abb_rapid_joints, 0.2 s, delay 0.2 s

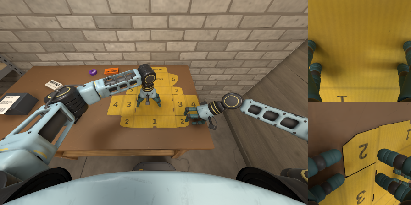R joints 42 78 -65 121 105 -53 -63, 363 -181 892, -1 62 -78, -1 78 62, 40, tips 19 -28 113, 19 28 113, -19 28 113, -19 -28 113. L joints 69 18 -80 85 70 -91 -25, 479 30 885, 0 0 -100, 0 100 0, 112, tips 19 66 131, 19 -66 131, -19 -66 131, -19 66 131. Torso joints 712. Base. Head 0 55. Camera 123 -2 1401, 57 0 -82, 0 -100 0
T_ROB_R: MoveAbsJ [42.3,78.2,-65.3,121.4,105.1,-53.0,-62.5], vmax, fine, tool0;
T_ROB_R: g_MoveTo 40.2;
T_ROB_R: Set_thumb [18.6,-28.4,112.6];
T_ROB_R: Set_index [18.6,28.1,112.5];
T_ROB_R: Set_middle [-18.6,28.1,112.5];
T_ROB_R: Set_ring [-18.6,-28.1,112.5];
T_ROB_L: MoveAbsJ [69.3,18.1,-80.3,84.5,69.9,-90.8,-25.3], vmax, fine, tool0;
T_ROB_L: g_MoveTo 111.7;
T_ROB_L: Set_thumb [18.6,66.5,131.2];
T_ROB_L: Set_index [18.6,-66.3,130.7];
T_ROB_L: Set_middle [-18.6,-66.4,131.3];
T_ROB_L: Set_ring [-18.6,66.3,131.0];
Set_torso [712.0];
Set_base [0.0,0.0,0.0];
Set_head [-0.1,55.2];

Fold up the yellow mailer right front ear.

T_ROB_R: MoveAbsJ [42.6,77.8,-65.2,121.1,105.0,-53.4,-62.3], vmax, fine, tool0;
T_ROB_R: g_MoveTo 40.4;
T_ROB_R: Set_thumb [18.6,-28.8,112.2];
T_ROB_R: Set_index [18.6,28.7,112.7];
T_ROB_R: Set_middle [-18.6,28.7,112.7];
T_ROB_R: Set_ring [-18.6,-28.8,112.7];
T_ROB_L: MoveAbsJ [68.9,17.9,-80.6,84.0,69.7,-90.3,-25.6], vmax, fine, tool0;
T_ROB_L: g_MoveTo 101.5;
T_ROB_L: Set_thumb [18.5,63.4,131.2];
T_ROB_L: Set_index [18.6,-64.5,131.3];
T_ROB_L: Set_middle [-18.6,-65.4,131.9];
T_ROB_L: Set_ring [-18.6,63.5,132.0];
Set_head [-0.3,55.1];
